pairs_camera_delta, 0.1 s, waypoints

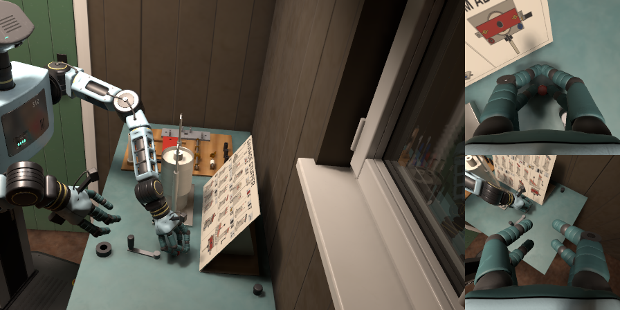R -291 145 1000, 48 41 78, 57 53 -63, 28, tips 19 -22 131, 19 22 131, -19 22 131, -19 -23 131. L -165 301 1387, 41 87 28, -46 46 -76, 0, tips 19 4 131, 19 -7 131, -19 -14 130, -19 14 130. Base. Camera 1870, 13 -81 -57

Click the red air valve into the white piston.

R: position x=+0 y=-1 z=+1 rotation rx=-0.1 ry=+0.0 rz=+0.0 grip=+1 thumb thumb_x=+0 thumb_y=+0 thumb_z=+0 index index_x=+0 index_y=+1 index_z=+0 middle middle_x=+0 middle_y=+1 middle_z=+0 ring ring_x=+0 ring_y=+0 ring_z=+0 | L: position x=+4 y=-20 z=-14 rotation rx=-0.2 ry=+0.1 rz=-0.2 grip=+1 thumb thumb_x=+0 thumb_y=-2 thumb_z=-1 index index_x=+0 index_y=+2 index_z=-2 middle middle_x=+0 middle_y=+3 middle_z=-1 ring ring_x=+0 ring_y=-3 ring_z=-1 | base forward=+0 left=+0 turn_left=+0.0
